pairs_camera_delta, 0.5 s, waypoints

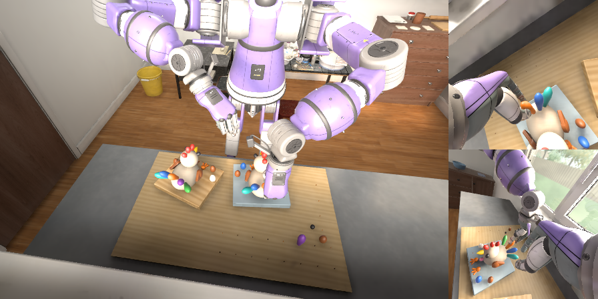R 15 -58 673, 19 65 73, 61 51 -61, 10, tips 15 29 125, 15 65 125, 7 44 74, -10 41 66. L 131 114 713, 2 21 98, 3 -98 21, 7, tips 16 -31 124, 16 -61 125, 7 -45 63, -10 -43 56. Base. Camera 728, 0 -70 -72

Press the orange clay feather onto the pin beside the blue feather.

R: position x=+0 y=+0 z=+0 thumb thumb_x=+1 thumb_y=+0 thumb_z=+0 index index_x=+0 index_y=+0 index_z=+1 middle middle_x=+0 middle_y=+0 middle_z=+0 ring ring_x=+0 ring_y=+0 ring_z=+0 | L: position x=+1 y=+3 z=+13 grip=-7 thumb thumb_x=+5 thumb_y=-37 thumb_z=-18 index index_x=+7 index_y=+37 index_z=-20 middle middle_x=+0 middle_y=+0 middle_z=+0 ring ring_x=+0 ring_y=+0 ring_z=+0 | base forward=+0 left=+0 turn_left=+0.0
